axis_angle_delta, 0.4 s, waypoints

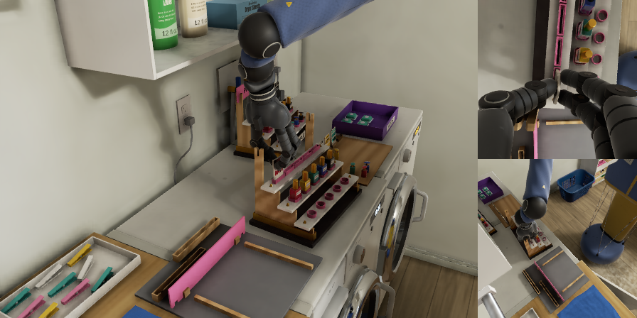R 901 -90 192, -7 -25 -97, -100 4 6, 0, tips 0 -12 176, 15 12 177, -15 9 178. Camera 431 815 720, 48 -75 -46, -85 -53 -4

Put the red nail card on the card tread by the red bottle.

position: 0.1 -0.1 -0.2; gripper: 0.0; thumb: 0.0 -0.1 0.0; index: 0.0 0.1 0.0; middle: 0.0 0.1 0.0
